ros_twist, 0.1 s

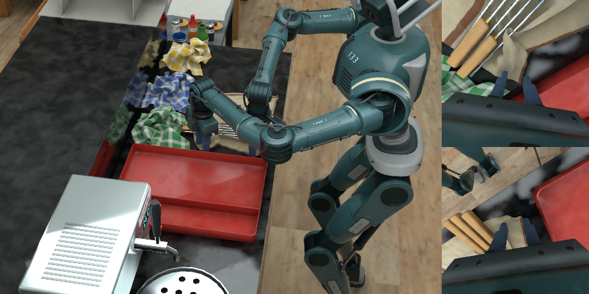R 377 198 21, 1 0 -100, 29 96 1, 34. L 537 205 21, 1 1 -100, -61 79 0, 33. Base. Camera 272 1673 1359, 10 -73 -67, -99 -15 1

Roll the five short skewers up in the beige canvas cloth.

right_twist: {linear: {x: 0.004, y: 0.000, z: -0.032}, angular: {x: 0.00, y: 0.00, z: 0.00}}
right_gripper: {position: 0.034}
left_twist: {linear: {x: -0.005, y: 0.003, z: -0.034}, angular: {x: 0.00, y: 0.00, z: 0.00}}
left_gripper: {position: 0.033}
cmd_vel: {linear: {x: 0.000, y: 0.000}, angular: {z: 0.00}}
